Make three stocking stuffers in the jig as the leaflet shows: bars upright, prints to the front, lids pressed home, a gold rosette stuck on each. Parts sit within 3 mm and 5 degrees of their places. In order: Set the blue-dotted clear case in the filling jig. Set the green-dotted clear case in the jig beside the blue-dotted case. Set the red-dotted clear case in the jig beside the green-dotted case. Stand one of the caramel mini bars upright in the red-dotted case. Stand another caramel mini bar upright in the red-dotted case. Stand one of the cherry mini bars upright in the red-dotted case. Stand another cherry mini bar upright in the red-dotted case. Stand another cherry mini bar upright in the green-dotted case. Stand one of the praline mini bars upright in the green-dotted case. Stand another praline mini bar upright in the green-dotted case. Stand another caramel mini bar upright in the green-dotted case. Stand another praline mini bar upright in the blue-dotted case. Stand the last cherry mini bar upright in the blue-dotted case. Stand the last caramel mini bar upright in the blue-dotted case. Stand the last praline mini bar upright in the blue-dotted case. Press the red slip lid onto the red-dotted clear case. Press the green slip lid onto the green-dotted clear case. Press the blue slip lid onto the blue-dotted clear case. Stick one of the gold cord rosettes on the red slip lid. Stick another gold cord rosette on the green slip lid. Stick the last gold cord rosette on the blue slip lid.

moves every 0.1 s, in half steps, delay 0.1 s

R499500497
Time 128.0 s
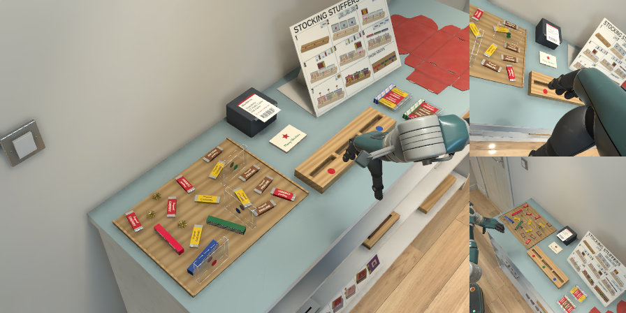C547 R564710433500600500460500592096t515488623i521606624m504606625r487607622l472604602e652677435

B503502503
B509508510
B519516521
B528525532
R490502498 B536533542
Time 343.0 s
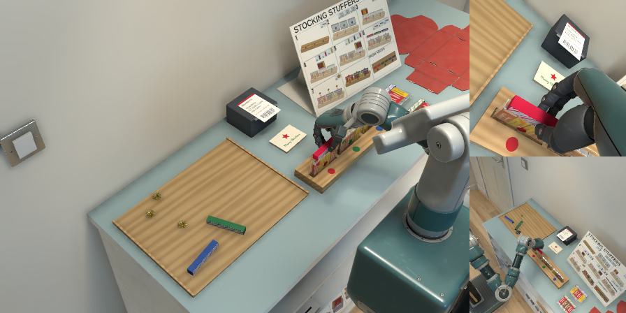C547 R557758503500600500428500569011t515533624i523559625m506560625r490543556l478542551e647744465

hold
R498502495500502500500
R495506496497508501500
R495510496497508503500
R497512497
R500512496
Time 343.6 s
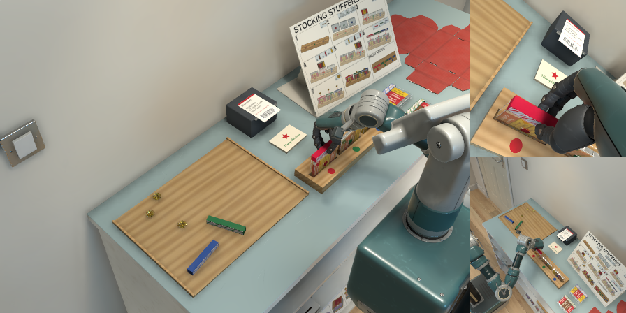C547 R556760502499600498431501572011t515533624i523559625m506560625r490543556l478542551e646745465

R500512496
R500510496
hold
R501500498
hold
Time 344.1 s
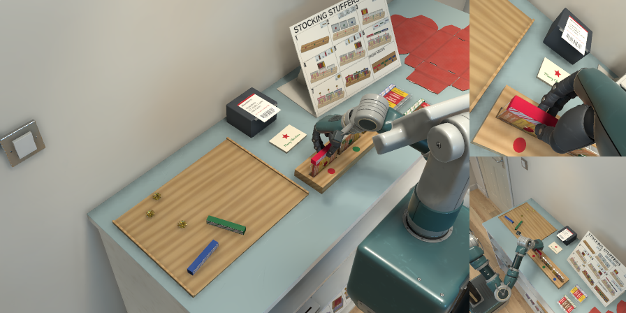C547 R557762502499600498431501572011t515533624i523559625m506560624r490543556l478542551e646747463

hold
R499504497
R500512496498502499500
R500518496
R499518497500500500500
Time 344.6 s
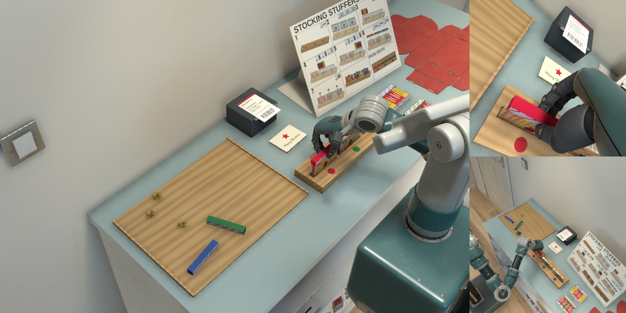C547 R557764502499600497431501573011t514533624i523559625m506560624r490543556l478542551e647747463

hold
hold
R502504496
R502498496
R500496496
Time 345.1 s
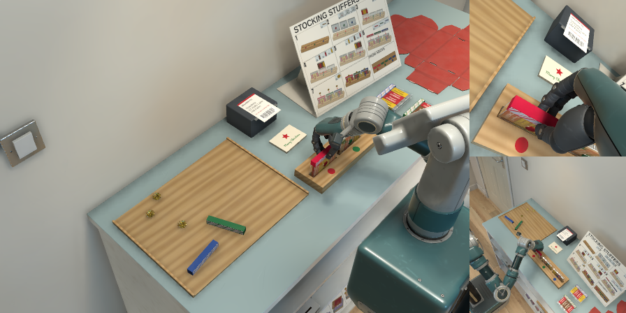C547 R557764502499600498431501572011t514533624i523559625m506560624r490543556l478542551e647747462

R499494497
R499492497
R500490496
R500492496
hold
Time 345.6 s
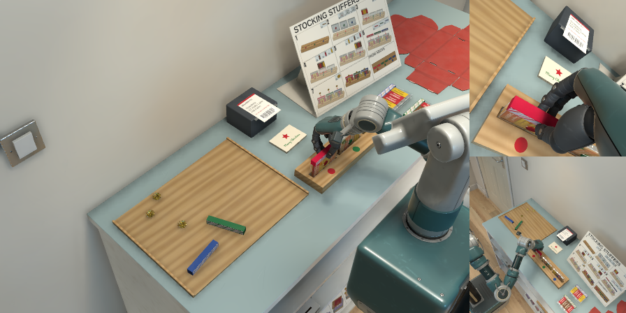C547 R557763502499600498431501572011t514533624i523559625m506560624r490543556l478542551e647747463

hold
R501498498
hold
R501500498
R500506496
R500508496
hold
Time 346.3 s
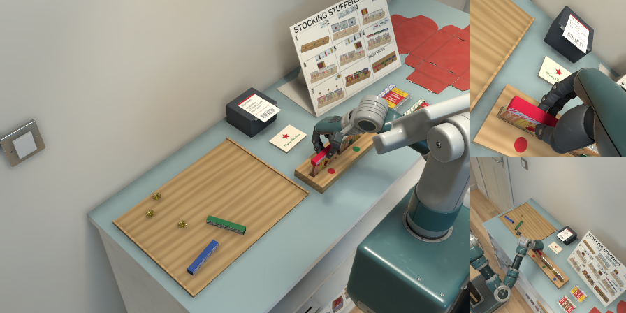C547 R557764502499600498431501572011t514533624i523559625m506560624r490543556l478542551e647747463

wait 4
R498500495
Rt505528488m499488495
hold
hold
Rt502514496i499492498m500494498
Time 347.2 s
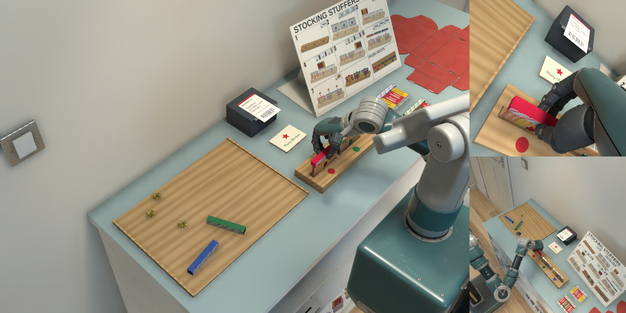C547 R556764502499600498431501572011t514533624i523559625m505560624r490543556l478542551e647747463

Rt500499500i500499500m501500500
Ri500501500m501501500
Rt500499500i500502500m500502500
Rt500499500i500502500m500502500
Rt501498500i500503500m500502500
Rt501495500i500506500m500505500r500498504l500499502
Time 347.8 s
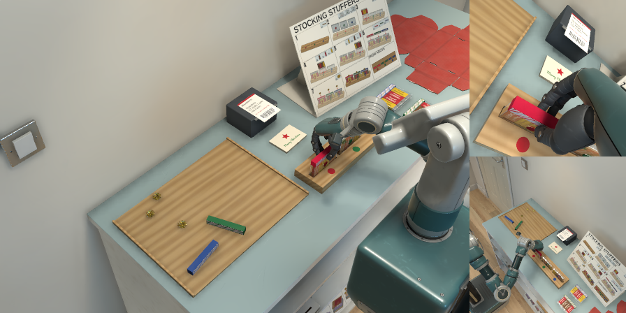C547 R556764502499600498431501572017t514531624i523562626m506563625r490543556l478542551e647747463

Rr500499503l501497503
Rr500498507l500498505
Ri501501500l500499503
R499486497500498500500r500500504l500500502
R497466497500494500500r500500502l501500502
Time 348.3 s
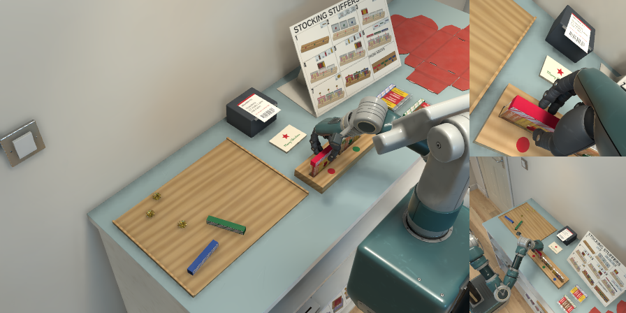C547 R556764502499600498431501572026t515526624i524567626m506567625r490541563l478539556e647747462

R486454487500480500500r500500502
R464456472500464500500
R442468458500450500500l500500502
R426484449502442501500r500500501
R420498442499436502500
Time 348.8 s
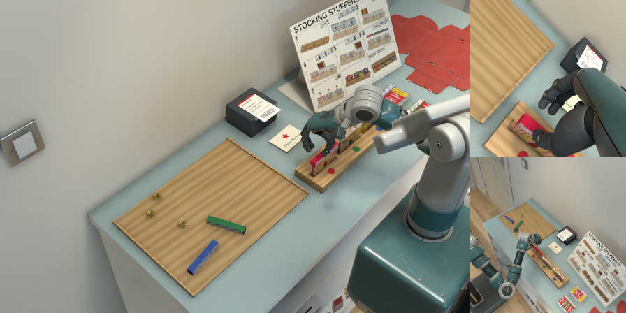C547 R548755496500600498414501551026t515526624i524567626m506567625r490541565l479539559e643743469

R417504439499436502500
R419506439499436502500
R419506439499436502500e417522517
R420508442499434502500e412522512
R420508442499434502500
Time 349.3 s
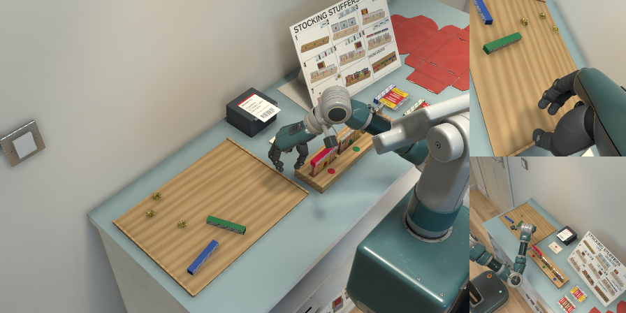C547 R528757482501600498400501497026t515526624i524567626m506567625r490541566l479539560e625746476

R422508443499434502500
R423508441499436502500
R421508440501436503500
R419508439501436503500
R419510441501436503500
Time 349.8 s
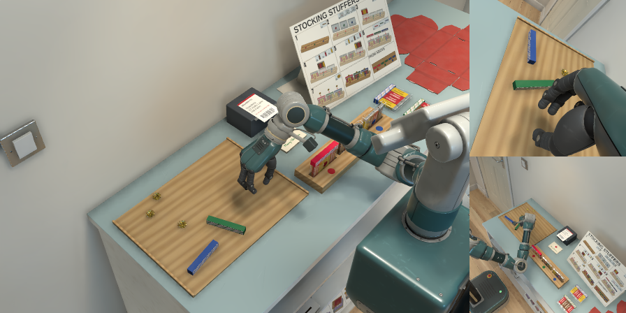C547 R510759469501600498414500448026t515526624i524567626m506567625r490541566l479539560e600748478

R420512442501436503500
R428524445501440503500
R436540451501446503500
R456552466502458501500
R477554482502474501500
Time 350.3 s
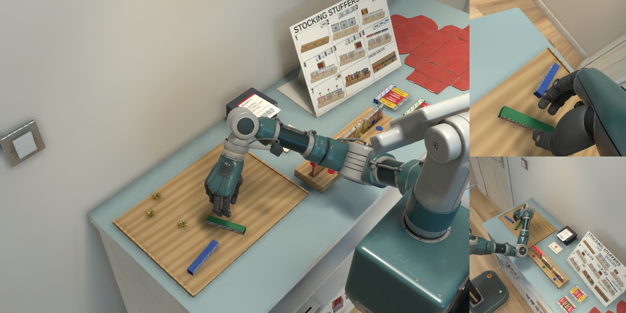C547 R491764455500600499453499412026t515526624i524567626m506567625r490541566l479539560e574745474

R494542493500488500500
R502522496
hold
hold
hold
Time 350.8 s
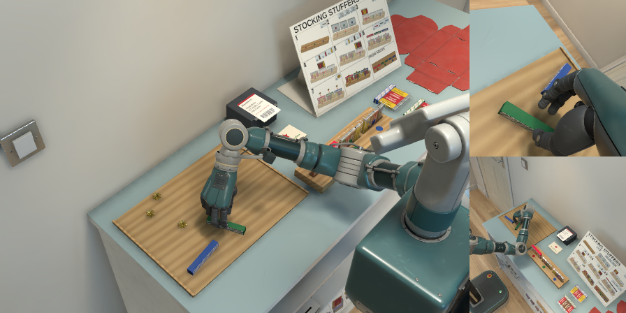C547 R488773453500600499464499407026t515526624i524567626m506567625r490541566l479539560e571746471

R501510498502500501500
R503520499
R503530497502500501500
R503532497
R502528496
R499518497
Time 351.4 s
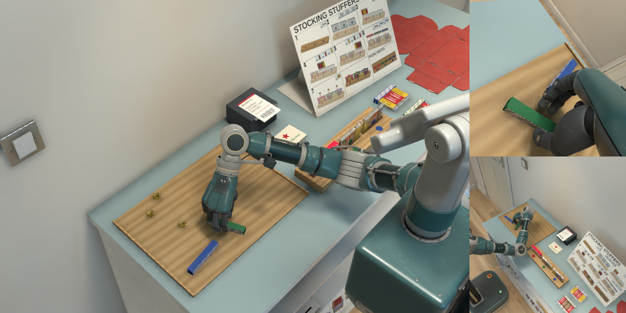C547 R489778453500600500464500407026t515526624i524567626m506567625r490541566l479539560e572748470

hold
hold
hold
Rt500503500i500496499m501498500
Rt500505500i500494499m501496500
Ri500494500m500496500
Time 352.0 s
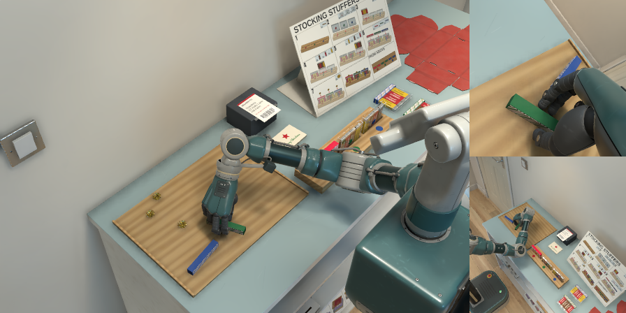C547 R488780453499600500464500407025t515526624i524566626m506567625r490541566l479539560e572749470

R501500498t500505500i500496500m500495500
Rt500504500i500496500m500495500
Rt500505500i500495500m500495500
Rt501504498i499498499m500499499
Rt502515495i498494497m499494497r500500498l500500498
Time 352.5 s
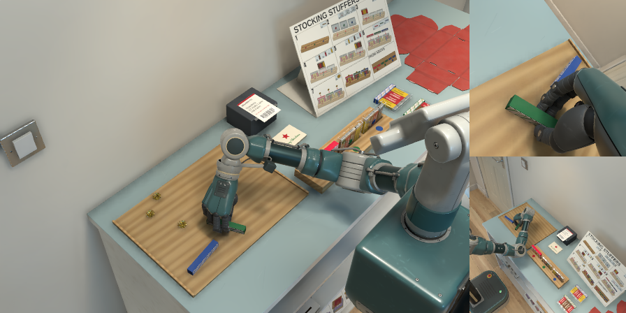C547 R488780453499600500464500407014t515531625i524560626m507561626r490541566l479539560e573749470

Rt503525490i497489496m499490495r500500497l501500497
Rt503527489i498487495m499488494
R502494496i498486495r500500497l501501497
R502476496500502500500m499487494r500500497
R503454499500506500500l500500498
